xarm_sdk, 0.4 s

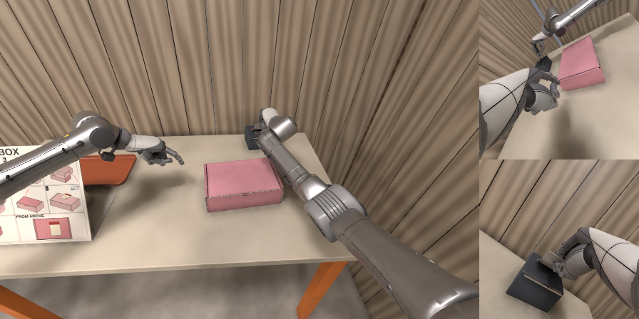R 961 -129 911, 56 7 -83, 82 12 56, 0, tips 18 47 132, 25 59 134, 6 60 134, -12 55 130. L 672 244 926, 5 -8 -100, -53 84 -9, 0, tips 27 -85 102, 31 -118 131, 5 -44 70, -11 -41 63. Base. Head -2 39. Camera 142 -1 1400, 77 -2 -64, -3 -100 0
right.set_servo_cartesian([961.1, -128.5, 910.9, 145.9, 0.2, 97.9])
right.set_gripper_position(0)
right.move_thumb(18.2, 47.3, 131.7)
right.move_index(24.6, 59.0, 133.9)
right.move_middle(5.9, 59.8, 133.7)
right.move_ring(-11.6, 54.8, 130.3)
left.set_servo_cartesian([672.0, 243.8, 925.6, -174.9, 0.1, -147.6])
left.set_gripper_position(0)
left.move_thumb(27.2, -85.3, 101.6)
left.move_index(31.0, -118.2, 131.1)
left.move_middle(5.3, -43.5, 70.2)
left.move_ring(-10.6, -40.9, 63.2)
base.move(0.0, 0.0, 0.0)
head.move(-1.8, 39.4)

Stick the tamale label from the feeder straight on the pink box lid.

right.set_servo_cartesian([962.0, -128.1, 969.9, 145.9, 0.2, 97.9])
right.move_thumb(17.1, 57.4, 127.8)
right.move_index(23.2, 51.6, 131.0)
right.move_middle(5.7, 55.5, 131.8)
right.move_ring(-11.5, 55.2, 129.8)
left.set_servo_cartesian([672.1, 243.8, 925.7, -174.9, 0.1, -147.6])
left.move_thumb(27.1, -85.0, 101.9)
left.move_index(31.4, -119.1, 130.6)
left.move_middle(5.6, -42.8, 69.3)
base.move(0.0, -0.1, 0.0)
head.move(-1.7, 39.5)
